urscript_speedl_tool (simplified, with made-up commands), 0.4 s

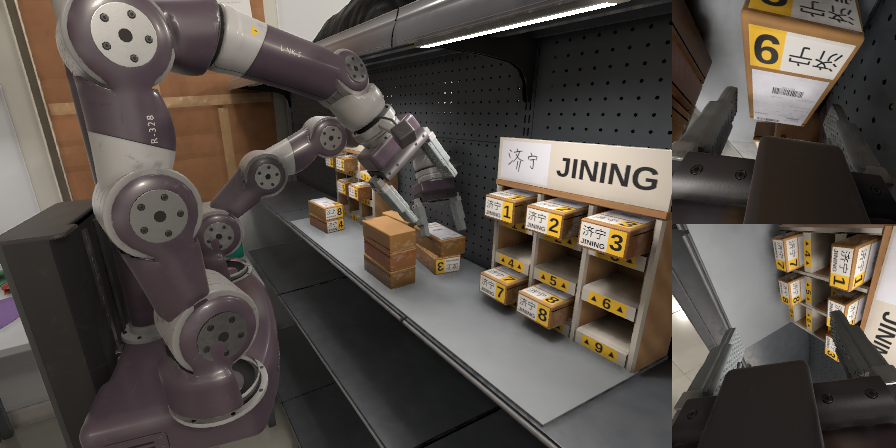R 138 152 602, 59 79 15, 70 -60 39, 91. L 247 324 900, 14 89 -44, 95 0 31, 91. Base. Camera 423, -2 31 95, 100 6 0

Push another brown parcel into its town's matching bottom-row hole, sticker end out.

right: speedl(in_tool([0.000, 0.000, 0.000, 0.00, 0.00, 0.00]), a=5)
right: rq_move(8)
left: speedl(in_tool([0.000, -0.001, 0.085, 0.00, 0.00, 0.00]), a=5)
left: rq_move(8)
set_base([0.000, 0.000, 0.000])
